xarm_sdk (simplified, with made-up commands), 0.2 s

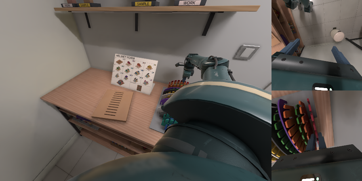R 268 -804 126, 2 -10 -99, 37 -93 10, 12. L 271 330 457, 1 0 -100, 0 100 0, 110. Base. Head -45 41. Camera 89 -60 584, 54 -54 -65, -71 -71 0
right.set_servo_cartesian([267.8, -804.0, 126.0, 174.2, 0.8, 21.5])
right.set_gripper_position(94)
left.set_servo_cartesian([271.0, 330.1, 457.4, 179.9, 0.4, -180.0])
left.set_gripper_position(850)
base.move(0.0, 0.0, 0.0)
head.move(-44.9, 40.5)

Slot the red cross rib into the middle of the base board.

right.set_servo_cartesian([267.1, -801.9, 126.0, 174.2, 0.7, 21.5])
left.set_servo_cartesian([270.8, 330.2, 457.5, 179.9, 0.4, -180.0])
base.move(-0.3, 0.0, 0.0)
